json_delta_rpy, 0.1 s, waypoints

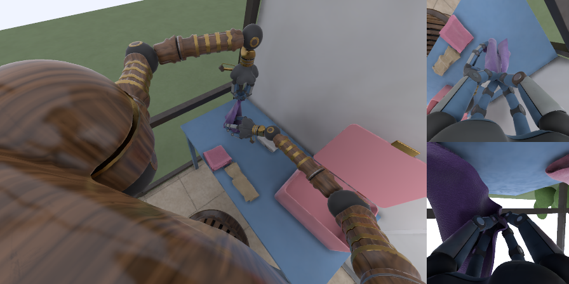R 646 311 911, -1 91 -42, -71 30 64, 2, tips 0 -9 181, 14 4 180, 2 13 182, -13 -1 180. L 704 295 1119, 0 0 -100, 34 94 0, 3, tips 0 9 179, 14 -1 179, -2 -13 179, -13 2 178. Base. Head 35 58. Camera 95 42 1684, 43 30 -85, 57 -82 0

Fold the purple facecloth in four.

{"right": {"position": {"x": 0.0, "y": 0.6, "z": 0.7}, "rotation": {"roll": 0.1, "pitch": 0.0, "yaw": -0.1}, "grip": 0.00, "thumb": {"thumb_x": 0.0, "thumb_y": 11.9, "thumb_z": -6.7}, "index": {"index_x": -16.1, "index_y": -3.3, "index_z": -8.8}, "middle": {"middle_x": -2.7, "middle_y": -18.1, "middle_z": -11.1}, "ring": {"ring_x": 15.4, "ring_y": 1.1, "ring_z": -8.8}}, "left": {"position": {"x": 0.1, "y": -0.4, "z": 0.3}, "grip": 0.00, "thumb": {"thumb_x": 0.0, "thumb_y": -7.5, "thumb_z": -4.2}, "index": {"index_x": -10.8, "index_y": 1.4, "index_z": -6.6}, "middle": {"middle_x": 2.0, "middle_y": 11.1, "middle_z": -5.9}, "ring": {"ring_x": 10.0, "ring_y": -2.2, "ring_z": -5.6}}, "base": {"forward": 0.2, "left": 0.0, "turn_left": 0.0}, "head": {"pan": -0.1, "tilt": 0.0}}
